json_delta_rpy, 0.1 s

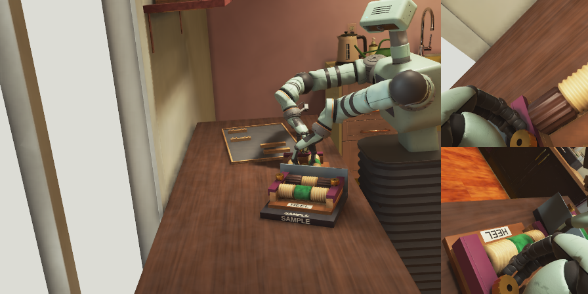R 432 119 69, 0 -1 -100, -32 95 -1, 29, tips 13 18 104, 20 60 105, 6 60 105. L 444 286 69, -1 -1 -100, -99 -16 1, 27, tips 13 -20 105, 20 -59 106, 6 -59 106. Base. Camera 610 1730 625, 7 -95 -31, -100 -5 -8

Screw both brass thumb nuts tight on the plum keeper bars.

{"right": {"rotation": {"roll": 0.1, "pitch": 0.2, "yaw": 9.8}, "grip": 0.26, "thumb": {"thumb_x": 0.0, "thumb_y": 1.3, "thumb_z": 0.0}, "index": {"index_x": 0.0, "index_y": -1.9, "index_z": 0.0}, "middle": {"middle_x": 0.0, "middle_y": -1.9, "middle_z": 0.0}}, "left": {"rotation": {"roll": 0.1, "pitch": -0.1, "yaw": 9.8}, "grip": 0.09, "thumb": {"thumb_x": 0.0, "thumb_y": -1.5, "thumb_z": 0.0}, "index": {"index_x": -0.3, "index_y": 2.7, "index_z": 0.0}, "middle": {"middle_x": 0.0, "middle_y": 2.7, "middle_z": 0.0}}}
